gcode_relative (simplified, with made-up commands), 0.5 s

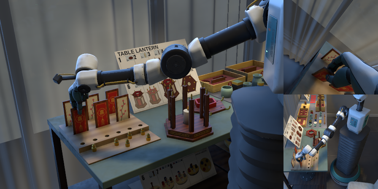R 695 -276 120, 0 0 -100, 64 -77 0, 2, tips 15 37 124, 23 54 125, 6 53 125, -10 40 64, -21 39 57. Base. Camera 266 822 611, 15 -92 -36, -99 -14 -5

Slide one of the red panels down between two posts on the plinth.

G91 G1 X-13.1 Y4.5 Z61.8 A0.1 B0.1 C3.9 S0.0
M100 (ring) 0.0 -0.2 -1.3
M100 (little) -0.3 1.1 -2.1
